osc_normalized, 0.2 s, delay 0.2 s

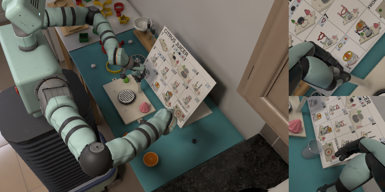R 393 -397 993, 0 1 -100, 76 65 0, 65, tips 12 0 104, 17 78 106, 4 78 105. L 434 -85 933, 0 0 -100, -99 13 0, 7, tips 14 -30 104, 15 -50 104, 3 -49 104. Base. Camera 33 -878 1999, 28 52 -81, 88 -48 -1

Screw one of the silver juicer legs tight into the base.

[0.000, 0.000, 0.000, 0.000, 0.000, 0.000, -0.62, 0.000, 0.000, 0.000, 0.000, 0.000, 0.000, 0.000, 0.000, 0.000, -0.003, 0.005, 0.000, 0.007, -0.002, -0.656, 1.00, -0.015, 0.024, 0.018, -0.003, -0.014, 0.006, -0.001, -0.020, 0.010, 0.000, 0.000, 0.000]
